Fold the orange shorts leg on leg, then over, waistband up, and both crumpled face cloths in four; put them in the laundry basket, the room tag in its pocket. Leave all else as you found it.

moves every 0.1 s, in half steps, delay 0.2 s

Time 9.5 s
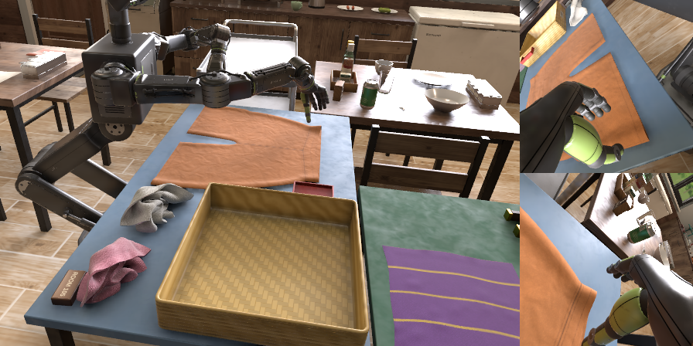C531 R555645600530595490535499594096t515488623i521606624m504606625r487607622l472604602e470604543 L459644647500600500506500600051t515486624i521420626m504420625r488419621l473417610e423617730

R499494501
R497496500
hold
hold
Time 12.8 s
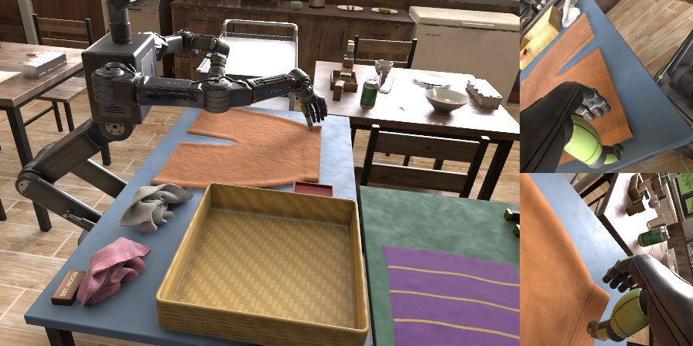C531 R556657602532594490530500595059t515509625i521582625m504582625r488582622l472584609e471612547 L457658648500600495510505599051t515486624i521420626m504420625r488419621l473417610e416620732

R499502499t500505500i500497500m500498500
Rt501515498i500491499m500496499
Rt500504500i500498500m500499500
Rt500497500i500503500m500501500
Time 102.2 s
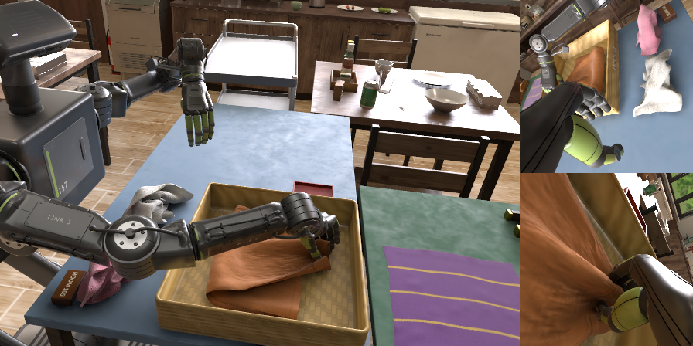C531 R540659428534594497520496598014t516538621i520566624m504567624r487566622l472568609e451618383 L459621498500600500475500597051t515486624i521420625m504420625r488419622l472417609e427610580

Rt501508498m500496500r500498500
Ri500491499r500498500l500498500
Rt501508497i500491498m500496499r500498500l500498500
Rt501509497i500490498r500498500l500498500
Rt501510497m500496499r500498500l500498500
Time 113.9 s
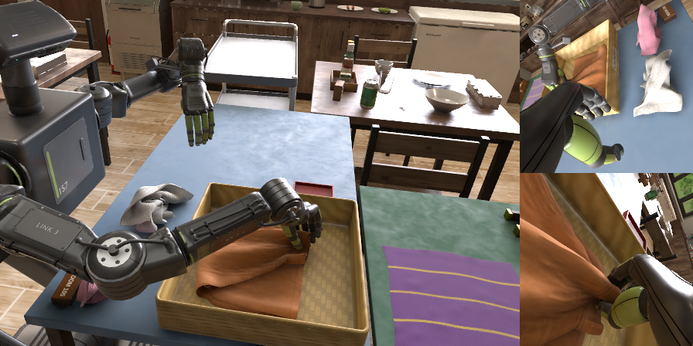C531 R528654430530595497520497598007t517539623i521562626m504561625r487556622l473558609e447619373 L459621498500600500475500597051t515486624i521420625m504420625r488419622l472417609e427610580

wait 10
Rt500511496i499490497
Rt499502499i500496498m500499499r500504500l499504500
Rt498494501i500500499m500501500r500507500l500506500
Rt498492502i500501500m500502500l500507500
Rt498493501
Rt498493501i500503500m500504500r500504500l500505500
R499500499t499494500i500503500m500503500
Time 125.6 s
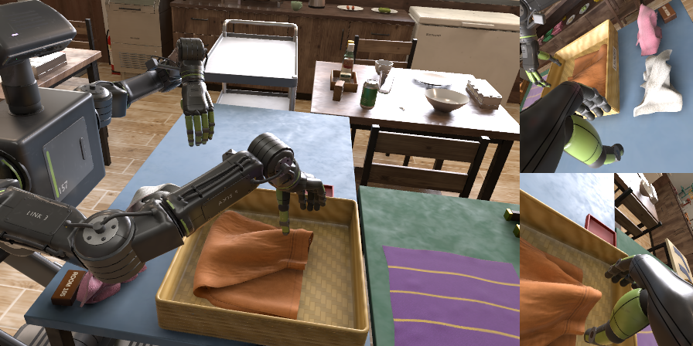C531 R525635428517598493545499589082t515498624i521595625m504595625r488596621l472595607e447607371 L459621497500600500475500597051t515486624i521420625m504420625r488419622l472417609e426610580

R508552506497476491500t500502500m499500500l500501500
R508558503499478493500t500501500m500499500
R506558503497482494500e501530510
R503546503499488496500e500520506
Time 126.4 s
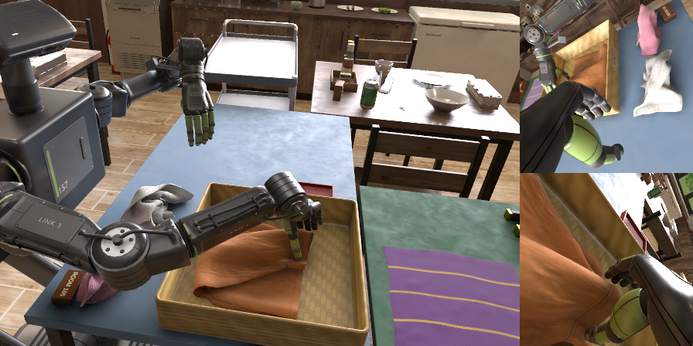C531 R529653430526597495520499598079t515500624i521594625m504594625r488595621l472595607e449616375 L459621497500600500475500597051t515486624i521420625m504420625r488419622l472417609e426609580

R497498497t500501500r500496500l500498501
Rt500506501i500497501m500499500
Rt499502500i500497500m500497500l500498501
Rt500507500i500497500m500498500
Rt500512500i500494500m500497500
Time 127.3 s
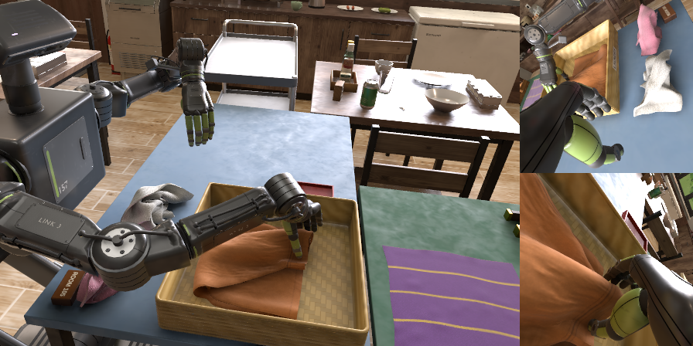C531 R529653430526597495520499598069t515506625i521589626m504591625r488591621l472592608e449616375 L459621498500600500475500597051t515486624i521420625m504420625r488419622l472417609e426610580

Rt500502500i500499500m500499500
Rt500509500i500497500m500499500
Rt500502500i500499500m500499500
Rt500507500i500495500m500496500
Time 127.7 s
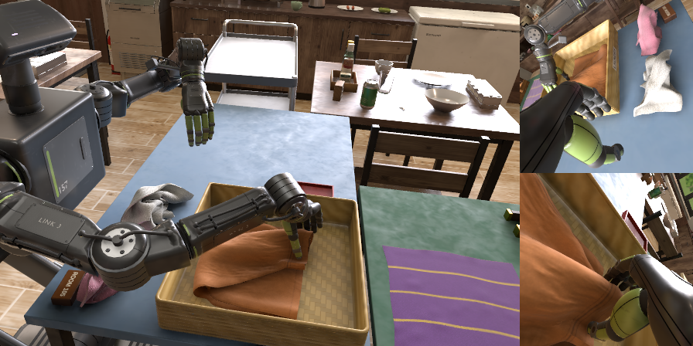C531 R529653430526597495520499598063t515509625i521586626m504587625r488586621l472588609e449616375 L459621498500600500475500597051t515486624i521420625m504420625r488419622l472417609e426610580

Rt500497500i501500500m500498500
Rt500500499i500498500m500497500r500497500l500497500
Rt500505500i500497500r500493500l500493500
Rt500513499i500493500m500497500
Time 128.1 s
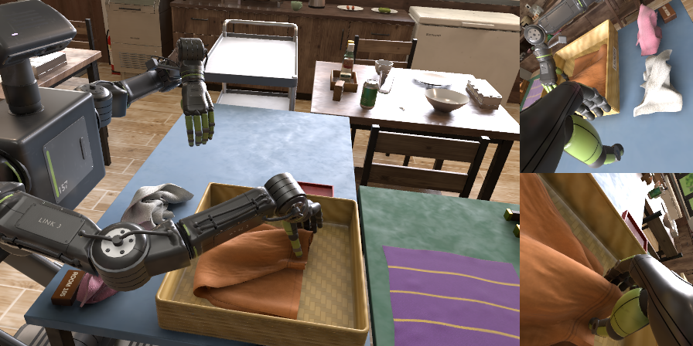C531 R529653430526597495520499598059t515511625i521584626m504585625r488585621l472587609e449616375 L459621498500600500475500597051t515486624i521420625m504420625r488419622l472417609e426610580

Rt501517498i500492499m500496499r500495500l500496500
Rt501514498i500492499m500494499r500496500l500496500
Rt500507499m500494499r500494500l500494500
Rt500501500i500497500m500495500r500494500l500494500
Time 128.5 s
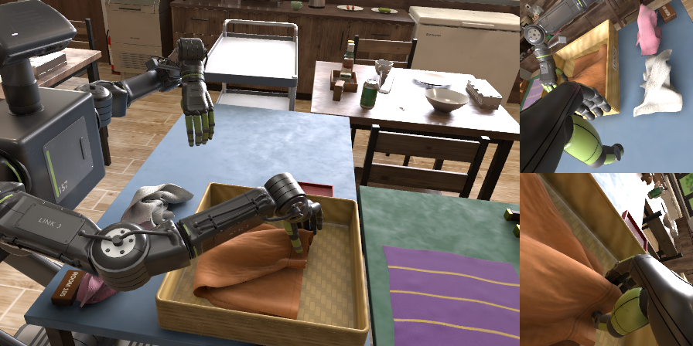C531 R529653430526597495520499598036t516527623i521575625m504580625r488578621l472580609e449616375 L459621498500600500475500597051t515486624i521420625m504420625r488419622l472417609e426610580

Rt499497500i500499500m500498500r500497500l500498500
Rt499492501i500502500r500502500l500502500
Rt499489502i500504501m500501501r500504500l500504500
hold
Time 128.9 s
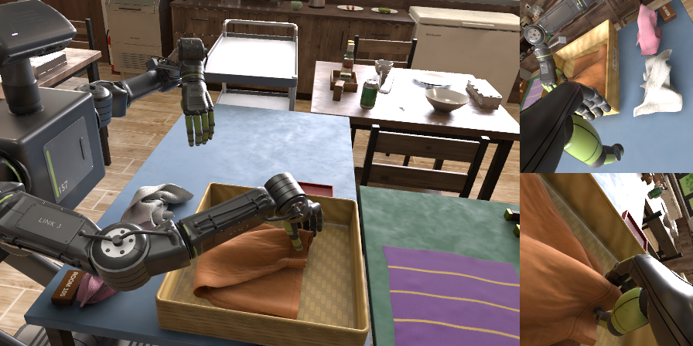C531 R529653430526597495520499598034t515525623i521573625m504575625r488574621l472576609e449616375 L459621498500600500475500597051t515486624i521420625m504420625r488419622l472417609e426610580

Rl500502500
Rt500498500
hold
Rt500503500i500498500m500499500r500495500l500495500
Rt501509499i500495499m500498499r500494500l500493500
Rt501515498i500492499m500496499
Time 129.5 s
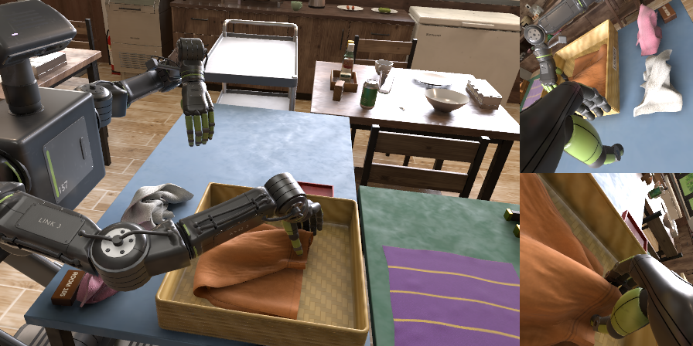C531 R529653430526597495520499598045t515517625i521577626m504576626r488577621l472579609e449616375 L459621498500600500475500597051t515486624i521420625m504420625r488419622l472417609e426610580

Rt501517496i500491498m500495499r500496500l500496500
Ri500493499m500495499r500497500l500497500
Rt501508498i500495499m500495499r500496500l500496500
Ri500496500m500496500r500496500
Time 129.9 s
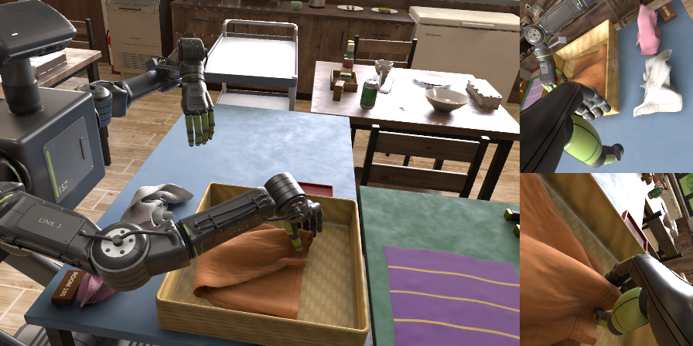C531 R529653430526597495520499598023t516533622i521568624m504572625r488570621l472572609e449616375 L459621498500600500475500597051t515486624i521420625m504420625r488419622l472417609e426610580

Rt500506499i500495499m500497500l500497500
Rt500506499i500495499m500497500r500497500l500497500
Rt500507499i500495499m500496500r500497500l500497500
Rt501506498i499495499l500497500
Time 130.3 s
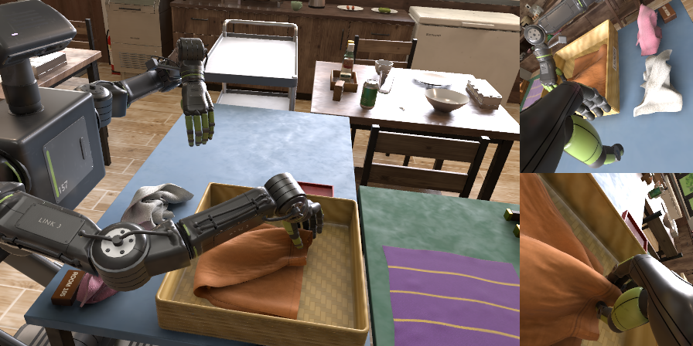C531 R529653430526597495520499598013t516537621i521564624m504567624r488566621l472568609e449616375 L459621498500600500475500597051t515486624i521420625m504420625r488419622l472417609e426610580

Rt500507498i499494499m500497500r500497500l500497500
Rt500507498m500497500
Ri500494499r500498500l500498500
Rt501508497i500493498m500497499r500498500l500498500
Rt501509497m500497499r500498500
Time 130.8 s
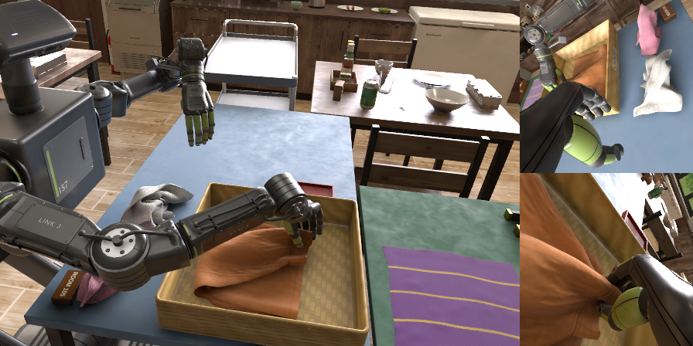C531 R529653430526597495520499598010t516538622i521562624m504563625r488561621l472563609e449616375 L459621498500600500475500597051t515486624i521420625m504420625r488419622l472417609e426610580

Ri500493498m500497499r500498500l500498500
Rm500497499
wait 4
Ri500493498m500497499
hold
Rt500510497
hold
Rr500499500
Ri499492498
R497494500501500499500m500496499l501499500
R497488500504500499500r500499500
R496478501510500499500t500511496
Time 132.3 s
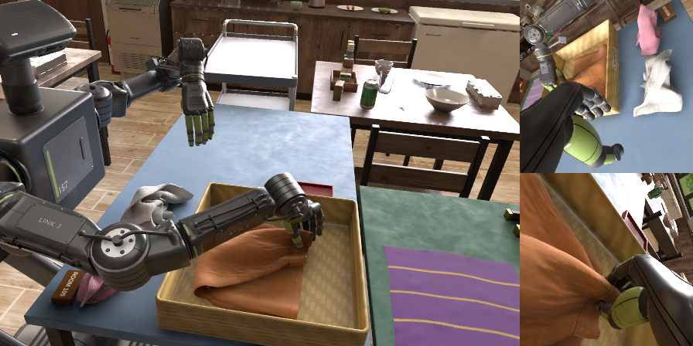C531 R529653430526596495520499598009t516539623i521562625m504562624r488559621l472560609e449616375 L459621498500600500475500597051t515486624i521420625m504420625r488419622l472417609e426610580

R494472503514500497500i500491498r500499500l500499500
R494470506518500496500
R494472508518500496500m500496499r500499500
R497482508518500496500
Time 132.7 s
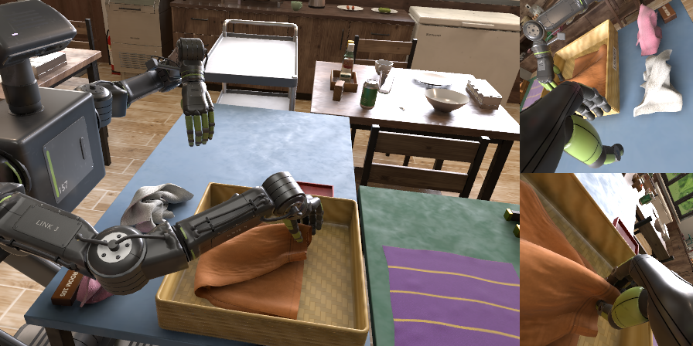C531 R528648432528596505520490597008t516539623i521561625m504562625r488558622l473559609e448617373 L459621497500600500475500597051t515486624i521420625m504420625r488419622l472417609e426610580

R497490508521500496500r500499500l500499500
R499498510521500496500t501512496i499491497m500496499
R499498510520500495500
R500498511520500495500r500499500
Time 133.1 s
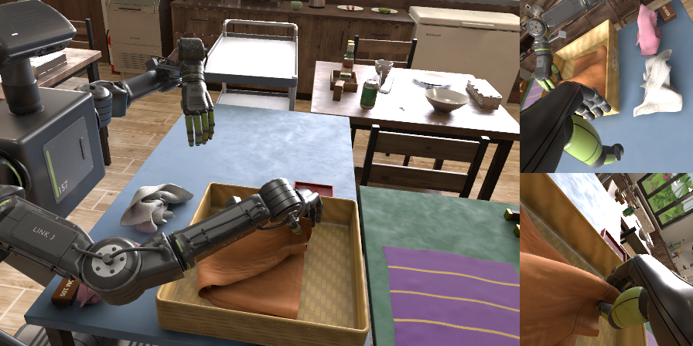C531 R528645434530593518520475595008t516539623i521561625m504561625r488557622l473558609e446621370 L459621497500600500475500597051t515486624i521420625m504420625r488419622l472417609e426610580

R500498511520500495500m501495498
R499498510518498496500
R499500510516498499500i500490497
R499498507511500497500
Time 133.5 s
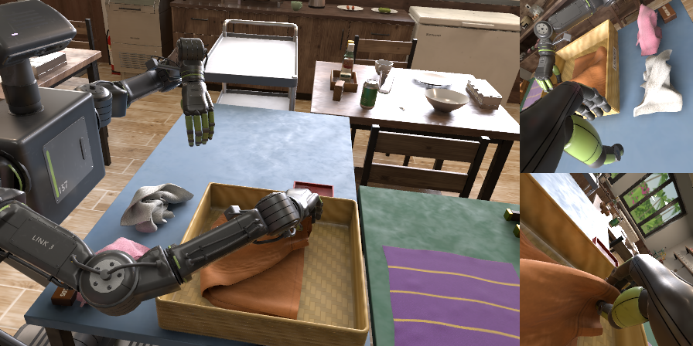C531 R528646437533589531518461590008t516539623i521561625m504561625r488557622l473558609e445627370 L459621498500600500475500597051t515486624i521420625m504420625r488419622l472417609e426610580

R499498504507500499500
hold
Rr500499500
hold
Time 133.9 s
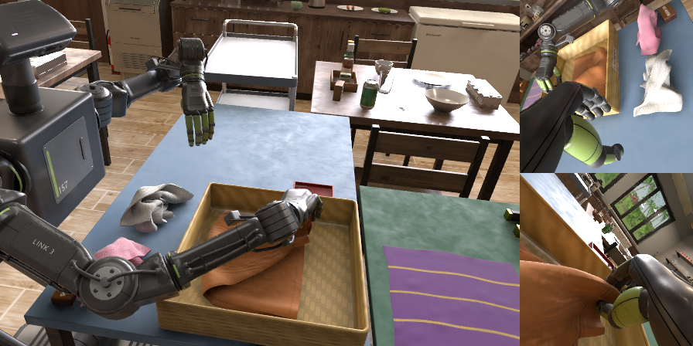C531 R528645439534587537518456588008t516539623i521561626m505561625r488557622l473558609e444629370 L459621498500600500475500597051t515486624i521420625m504420625r488419622l472417609e426610580

hold
Re500488492
Re499476484
Re499464482
R497496500501500499500e500460483
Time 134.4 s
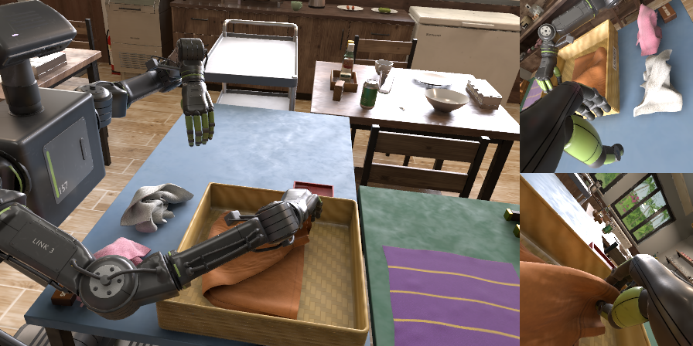C531 R528646439534587536518456588008t516539623i521561626m505561625r488556622l473558609e444627369 L459621498500600500475500597051t515486624i521420625m504420625r488419622l472417609e427610580

Re500462486
Re501462490
Re501464493
Re500466494
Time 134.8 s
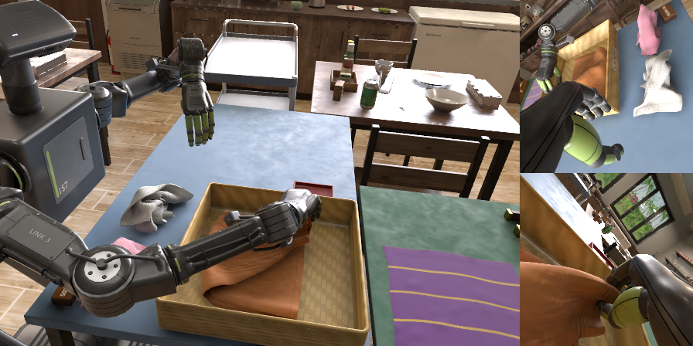C531 R528646439534586537518456588008t516539623i521561626m505561625r488556622l473558609e444618366 L459621497500600500475500597051t515486624i521420625m504420625r488419622l472417609e426610580

hold
hold
hold
hold
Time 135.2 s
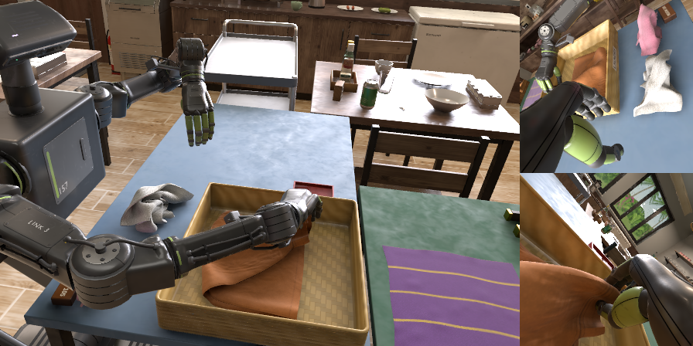C531 R528646439534586537518455588008t516539623i521561626m505561625r488556622l473558609e444614365 L459621497500600500475500597051t515486624i521420625m504420625r488419622l472417609e427610580

R499498499
R497500497
R499504496
R499506493
R499506493
R499506493
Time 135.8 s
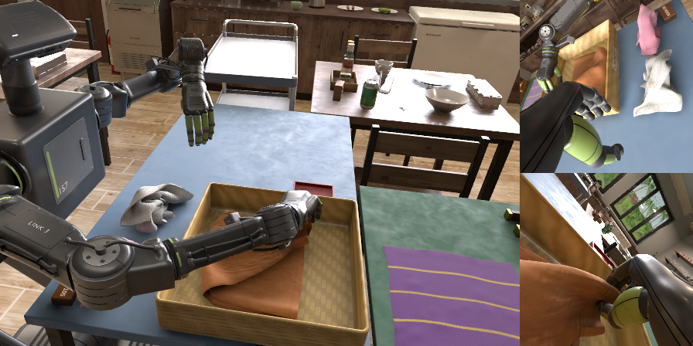C531 R528647438534586537518456588008t516539623i521561626m505561625r488556622l473558609e444615365 L459621497500600500475500597051t515486624i521420625m504420625r488419622l472417609e427610580

R497508491497500500500
R497508491496500501500
R497506491496500501500
R497504491496500501500
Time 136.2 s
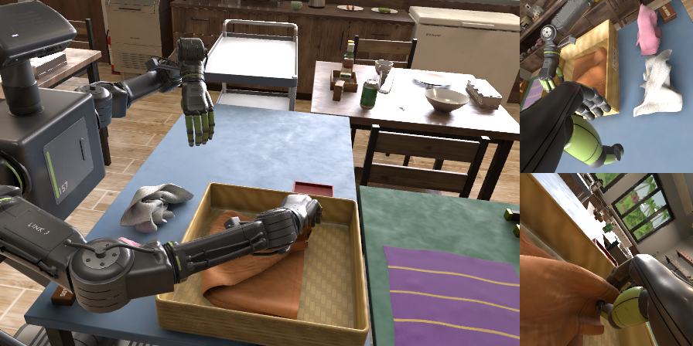C531 R528649437534587535518457589008t516539623i521561626m505561625r488556622l473558609e444615364 L459621497500600500475500597051t515486624i521420625m504420625r488419622l472417609e427610580

R497504489494500500500
R497504489494500500500
R497504489493500501500
R499502490493500501500t500513496
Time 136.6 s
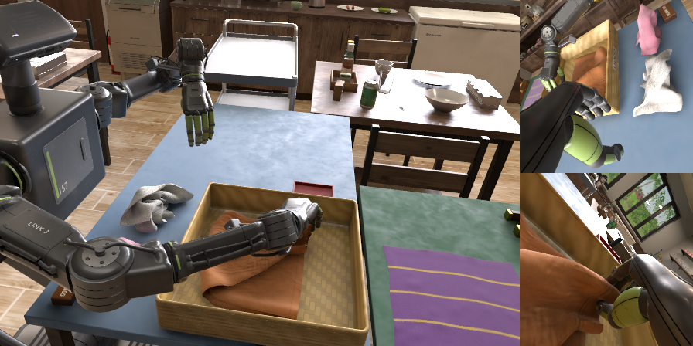C531 R528650435533589532518461590008t516539623i521561626m505561625r488556622l473558609e444615364 L459621498500600500475500597051t515486624i521420625m504420625r488419622l472417609e427610580

R497502491494500500500
R496504490494500500500l500499500e501484499
R497504489493500501500m500495498r500499500e500482500
R499502490491500503500e503490506
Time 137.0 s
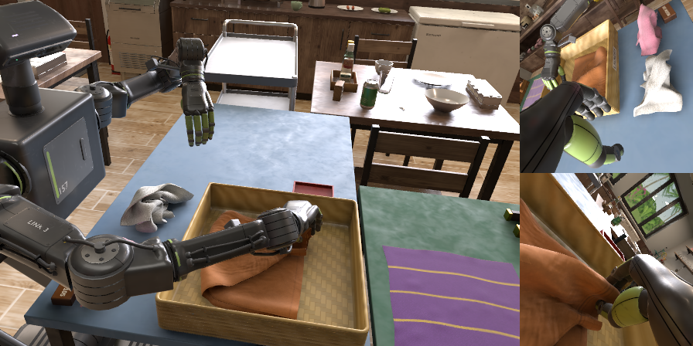C531 R528652433533590528518465592007t516539623i521561626m505561625r488556622l473558609e444613364 L459621498500600500475500597051t515486624i521420625m504420625r488419622l472417609e427610580

R497504491490500504500i499489497e504492507
R499504490487500504500
R499506490487500504500t500513495
R500502492486500503500m500495498r500499500l500499500
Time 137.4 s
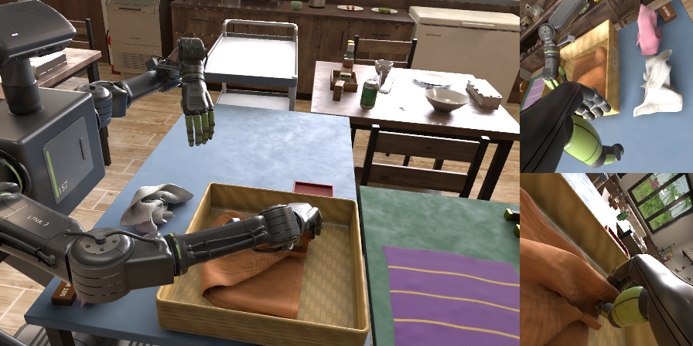C531 R528653431530593521519473594007t516539623i520561626m504561625r488555622l473557609e445610365 L459621498500600500475500597051t515486624i521420625m504420625r488419622l472417609e427610580

R497504491484500504500
R497504491483500506500
R500504492483500506500
R501504493483500506500
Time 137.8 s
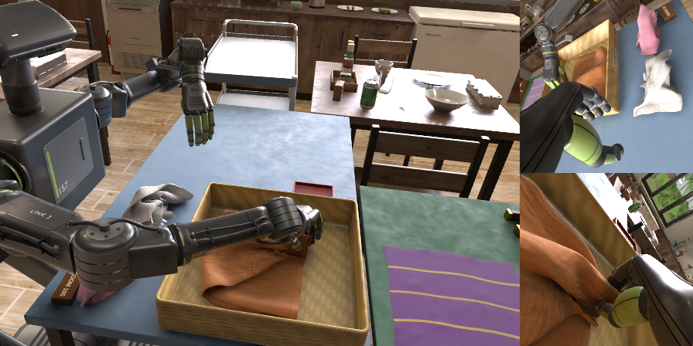C531 R528654429527596510520484597007t516538624i520561626m504560625r488555622l473556609e446606368 L459621498500600500475500597051t515486624i521420625m504420625r488419622l472417609e427610580

R500502494486500506500
R499502496487500504500
R499502496491500503500t501514494
R499500499496500501500
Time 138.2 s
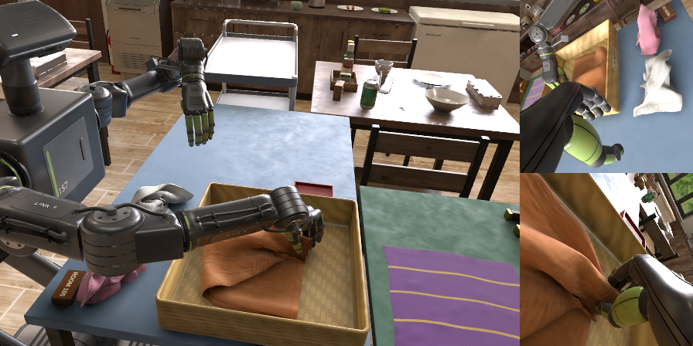C531 R528655428523597500520495598007t516538624i520561626m504560625r488555622l473556609e448604372 L459621498500600500475500597051t515486624i521420625m504420625r488419622l472417609e427610580

R499500499497500500500
Rt500514495
hold
hold
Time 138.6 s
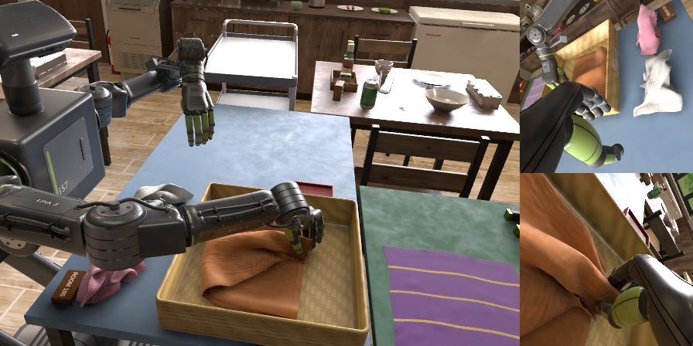C531 R528655428523597498520498598007t516538623i520561626m504560625r488555622l473556609e448603373 L459621498500600500475500597051t515486624i521420625m504420625r488419622l472417609e427610580

hold
R499500499497500500500
R499500501496500501500
R500498503493500501500
R501500504493500501500t500510497i500492497m500496499r500501500l500501500
R501500504493500501500t499500500i501498499m500500499r500506500l500506500
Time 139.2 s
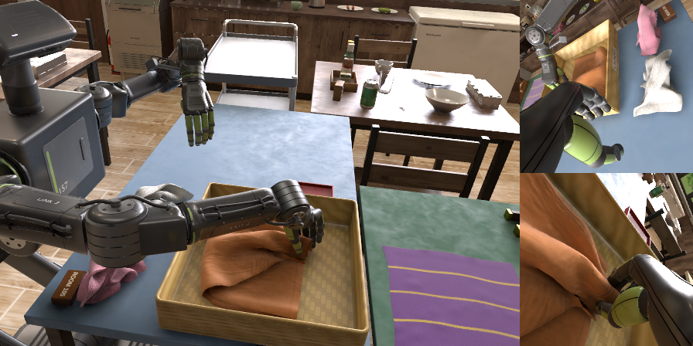C531 R529655428522597495520501598007t516538623i520561626m504560625r488555622l473556609e449602375 L459621498500600500475500597051t515486624i521420625m504420625r488419622l472417609e427610580

R501500504493500501500t499494500i501502499m500502500r500508500l500507500
R501498504492500500500t499491500i500504500m500505500r500509500l499510500
R499498504492500500500t499491500i500505500m500505500l500507500
R499498504493500501500t499491500i500507500m500506500r500506500l500507500
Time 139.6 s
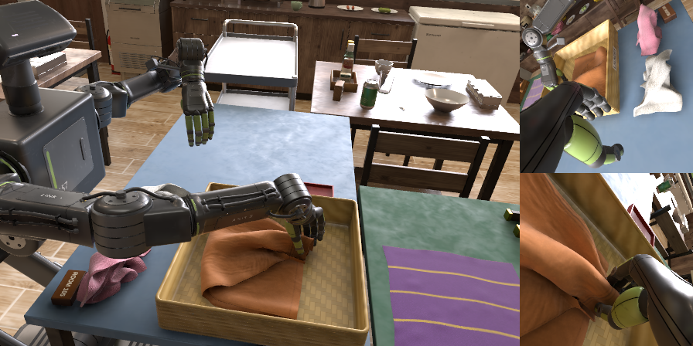C531 R529655429521597489520506598016t515532624i521562625m504563625r488562622l472564609e450601379 L459621498500600500475500597051t515486624i521420625m504420625r488419622l472417609e427610580

R500496506494500503500i500507500
R500496506496500501500t500496500i500508500m500505500r500506500l500505500
R500498506494500500500i500507500
R500498503494500500500t501497500i500508500m500505500r500505500l500505500
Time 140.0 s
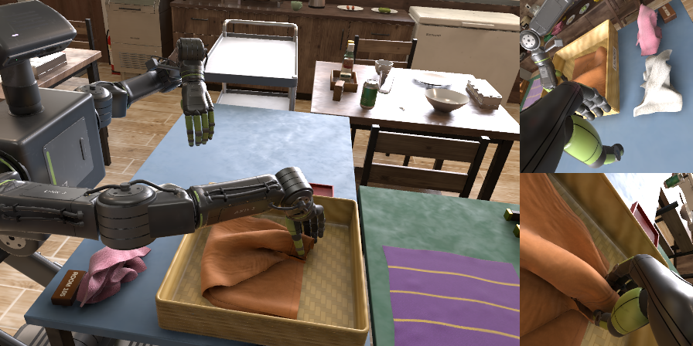C531 R529655430520597485520511597031t514523624i521570625m504569625r488569622l472571609e451600382 L459621498500600500475500597051t515486624i521420625m504420625r488419622l472417609e427610580

R499496504494500500500
R499496504493500501500t500495500i500507500m500505500r500505500l500505500
R499496504493500501500l500504500
R499496504496500501500t500494500i500506500m500505500r500505500l500505500
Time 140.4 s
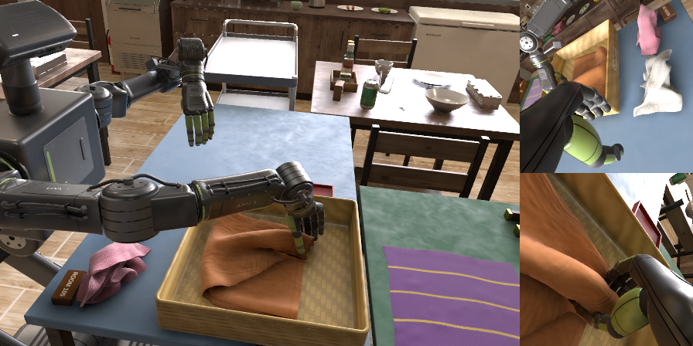C531 R530655431519596480520516597041t515520624i521578625m504574625r488574622l472576609e451599386 L459621497500600500475500597051t515486624i521420625m504420625r488419622l472417609e427610580

R499496504496500501500l500504500
R500496503494500500500t500495500i501505500m500505500r500505500l500505500
R499496501494500500500
R499494501496500501500t500495500i500505500m500505500r500505500l501504500
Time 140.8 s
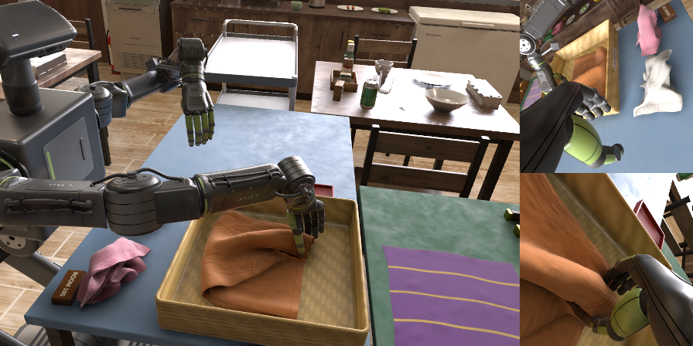C531 R530654432518595476520520596053t515514624i521584625m504580625r488580622l472582609e452599389 L459621498500600500475500597051t515486624i521420625m504420625r488419622l472417609e427610580

R497492500l500503500
R496488499503500503500t500495500i500504500m500504500r500505500l500504500
R493478496508500503500l500502500e499488496
R489466497511502503500t500496500i500503500m500504500r500504500l501501500
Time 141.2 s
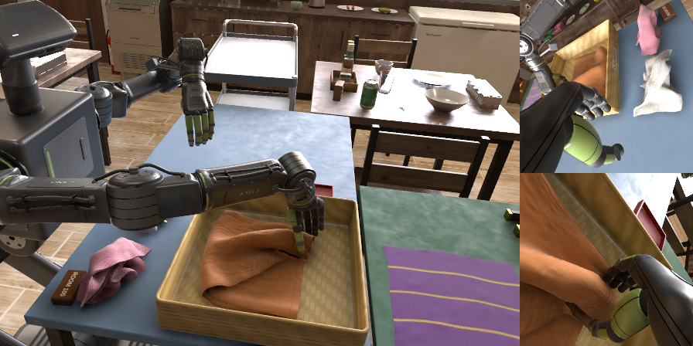C531 R530653432517595475520522596062t515509624i521588625m504585625r488585622l472587609e452598390 L459621498500600500475500597051t515486624i521420625m504420625r488419622l472417609e427610580

R486454497513502504500i500500501l500502499
R483448497513500504500t500496500i500500501m500504500r500503500l500504499
R484448496511500503500i500499500
R486454497511502503500i500500499r500502499
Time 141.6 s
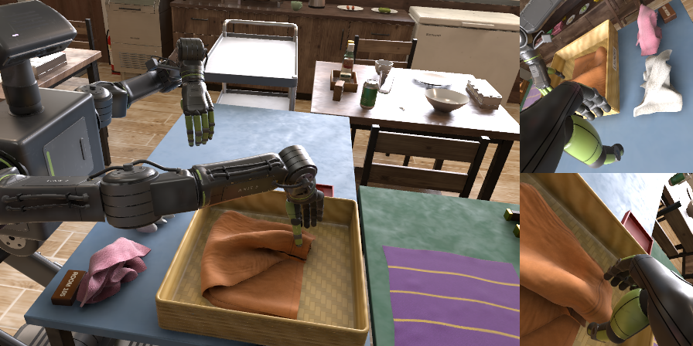C531 R527645432514598483520514597069t515505624i521590626m504589625r488589622l472590609e451594387 L459621497500600500475500597051t515486624i521420625m504420625r488419622l472417609e427610580

R489468500l500501500
R492480497504500501500i500501500r500501500
R496490499
hold
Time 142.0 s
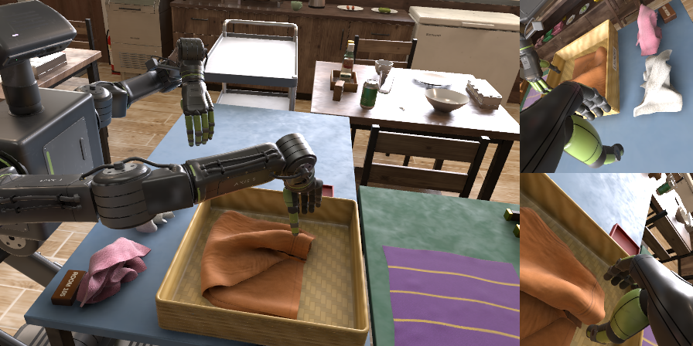C531 R525638432512599489520509598072t515503624i521590625m504590625r488591621l472592608e449592384 L459621498500600500475500597051t515486624i521420625m504420625r488419622l472417609e427610580

hold
R497498497
hold
Rt500495500i500507499m500503500r500501500
Rt499482498i500520494m500514497r500507498l500504498
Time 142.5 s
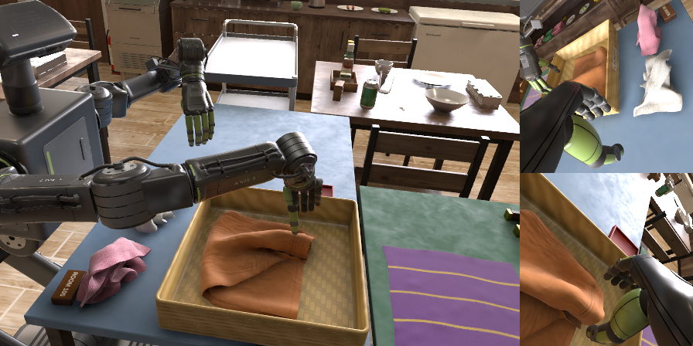C531 R525637432512599489520508598072t515503624i521591625m504590625r488591622l472592608e449592384 L459621498500600500475500597051t515486624i521420625m504420625r488419622l472417609e427610580

Rt500471491i500529488m500526492r500520494l499513494
Rt501470486i500527486m500533486r500532487l498522487
Rt499478485i500520487r500531485l497527481
Rt500489490i500511492m500514491r500519489l498522481
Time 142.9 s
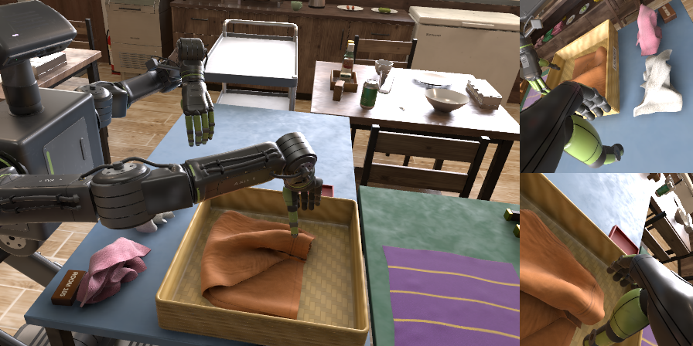C531 R525637432512599489520508598096t514480620i521615617m504610620r488605618l472599605e449592384 L459621498500600500475500597051t515486624i521420625m504420625r488419622l472417609e427610580

Rt500495494m500506495r500508494
Rl499506493
Rt501500500i500500501m500501500r500501500l500501498
R496498499500498500500r500500501
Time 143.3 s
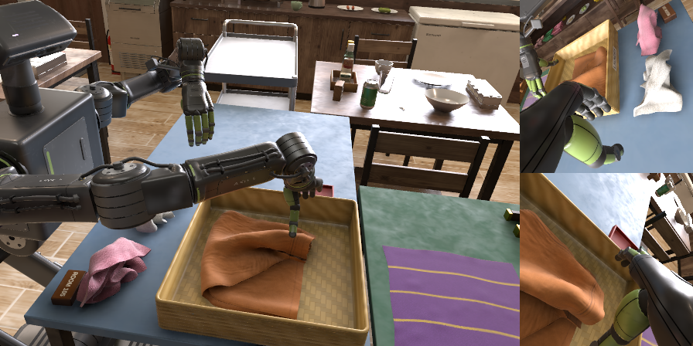C531 R525637432512599489520508598096t515464607i521629607m504630609r487630605l470624585e449592384 L459621498500600500475500597051t515486624i521420625m504420625r488419622l472417609e427610580

R493500499500496500500t500503503i500496503m500496503r500497503l501498503
R489504500503494500500t500503503i500497502m500498501
R486506500503490500500t500503503i500494505m500495504r500494504l501498503
R482508498503486500500t500504504m500495504r500495504l501496504
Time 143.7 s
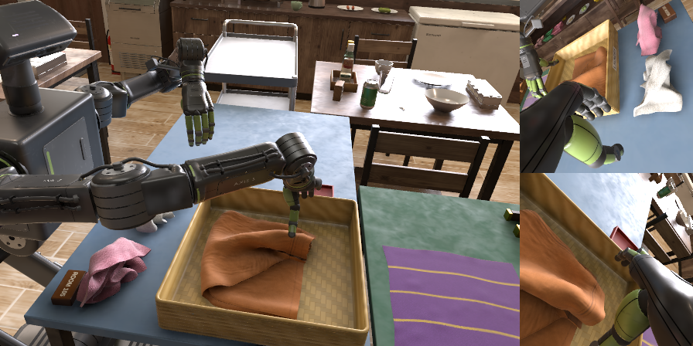C531 R524638432513599490517508598096t515466609i521627609m504628610r487628607l470623586e449592383 L459621498500600500475500597051t515486624i521420625m504420625r488419622l472417609e427610580

R480508497503484500500i500495504m500495504r500495504l501496505
R479508498503484500500t500504503i500495504m500495504r500496504l501496504
R480508500503484500500t500506504i500495504m500496504r500495504l501493507
R480510500503484500500t500509505i500495504m500495504r500495504l501497503e497502491
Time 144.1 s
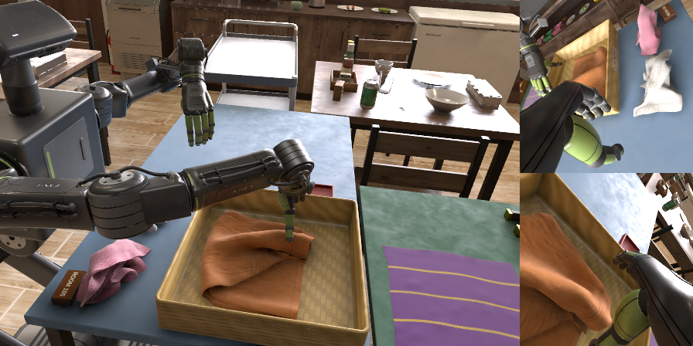C531 R521640432514599493506506600096t515470613i521621614m504622615r488622612l471619591e449594380 L459621497500600500475500597051t515486624i521420625m504420625r488419622l472417609e427610580

R480510500503484500500t500509506i500494504m500495504r500494504l500496504
R479510498503484500500t500508505i500493504m500494504r500494504l500495504
R479510498503484500500t500506503i500493504m500494503r500494504
R482510498503484500500t500506503i500494503m500494503r500494503l500495503
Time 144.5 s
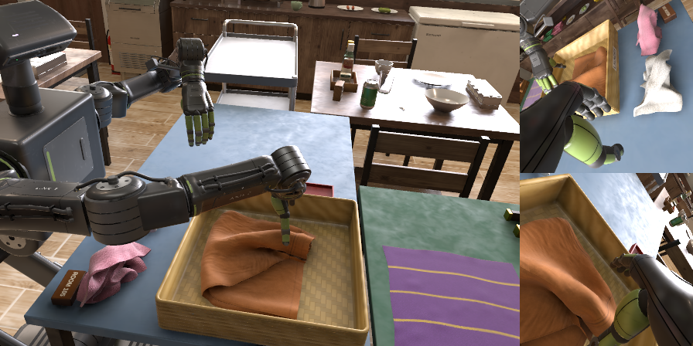C531 R517643433514599497494504600096t515480619i521614620m504616620r488615617l472613596e448595377 L459621498500600500475500597051t515486624i521420625m504420625r488419622l472417609e427610580

R480510500503482500500t500507503i500495503m500495503r500494503l500496503
R480510500504482501500t500505503i500495503m500496503r500494502l500495503
R480508500504484501500t500505502i500495502m500495502r500495502l500495503
R482508498503486500500t500504501i500495502m500494501r500496501l500496503
